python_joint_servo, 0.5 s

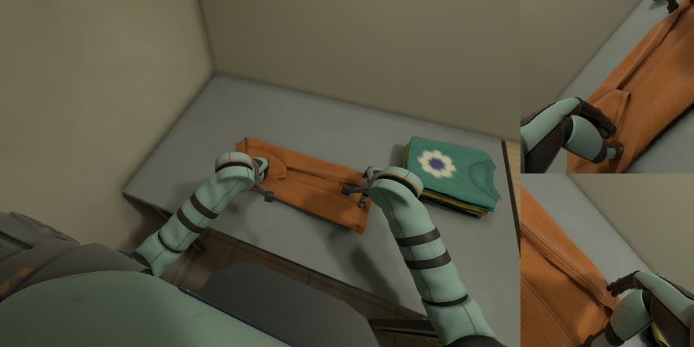R joints 24 15 -30 102 29 -96 69, 484 -105 14, 0 0 -100, 100 0 0, 81, tips 13 -9 103, 18 87 105, 3 87 105. L joints 5 14 -20 121 28 -98 56, 407 172 17, 0 1 -100, -100 0 0, 15, tips 13 -25 105, 18 -53 105, 3 -53 105. Torso joints 275. Base. Head 22 53. Camera 105 28 589, 48 23 -85, 38 -92 -3
right.servo_j([0.427, 0.266, -0.525, 1.783, 0.509, -1.679, 1.199])
right.gripper.move(0.081)
right.move_thumb(0.013, -0.009, 0.103)
right.move_index(0.018, 0.087, 0.105)
right.move_middle(0.003, 0.087, 0.105)
left.servo_j([0.089, 0.253, -0.343, 2.114, 0.484, -1.714, 0.969])
left.gripper.move(0.015)
left.move_thumb(0.013, -0.025, 0.105)
left.move_index(0.018, -0.053, 0.105)
left.move_middle(0.003, -0.053, 0.105)
torso.move(0.275)
base.move(0.000, 0.000, 0.000)
head.move(0.391, 0.929)

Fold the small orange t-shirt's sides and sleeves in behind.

right.servo_j([0.436, 0.266, -0.525, 1.767, 0.507, -1.667, 1.195])
right.move_thumb(0.013, -0.013, 0.101)
right.move_index(0.018, 0.090, 0.104)
right.move_middle(0.003, 0.093, 0.105)
left.servo_j([0.090, 0.252, -0.343, 2.110, 0.485, -1.714, 0.969])
left.gripper.move(0.017)
left.move_index(0.018, -0.055, 0.106)
left.move_middle(0.003, -0.054, 0.106)
